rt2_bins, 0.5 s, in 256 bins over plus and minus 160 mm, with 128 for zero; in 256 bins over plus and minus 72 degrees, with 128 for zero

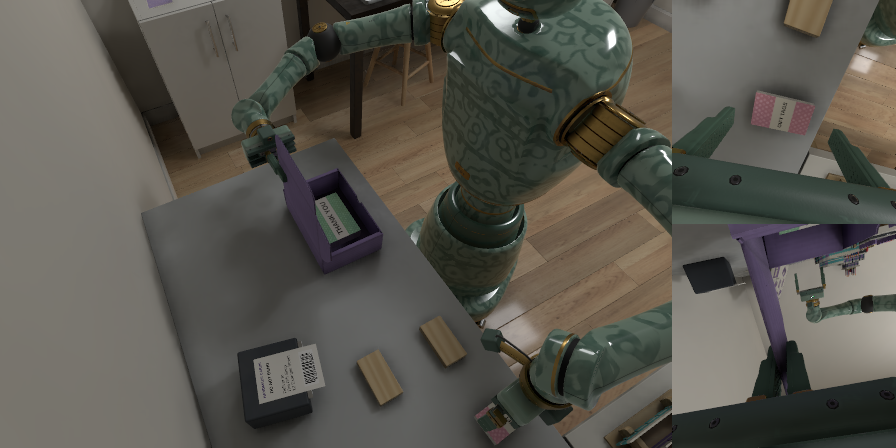R 624 -58 160, -1 100 0, -100 -1 -1, 8. L 484 512 93, 0 -2 -100, -100 -8 0, 108. Base. Camera 780 513 799, -24 -52 -82, -89 46 -3

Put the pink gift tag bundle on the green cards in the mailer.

0 128 128 128 128 128 128 255 128 133 120 128 128 128 4 128 128 128
